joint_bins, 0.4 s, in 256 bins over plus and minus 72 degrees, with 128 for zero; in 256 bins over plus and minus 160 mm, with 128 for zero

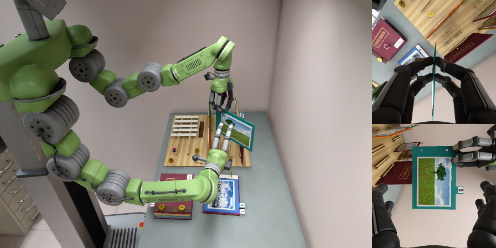R joints 12 -3 39 65 113 -89 -53, 617 -63 248, 46 89 0, 0 0 100, 126, tips 18 -88 137, 18 88 138, -18 88 138, -18 -88 138. L joints -12 41 63 14 106 165 -25, 619 78 315, -2 -2 -100, 79 62 -3, 0, tips 18 6 146, 18 -6 146, -18 -6 146, -18 7 146. Torso joints 685. Base. Camera 465 -847 904, 0 82 -57, 100 -5 -7

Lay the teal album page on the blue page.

128 130 124 131 128 128 129 255 128 128 128 128 128 128 128 128 128 128 128 128 118 123 135 126 129 128 166 0 128 128 128 128 128 128 128 128 128 128 128 128 128 128 128 128
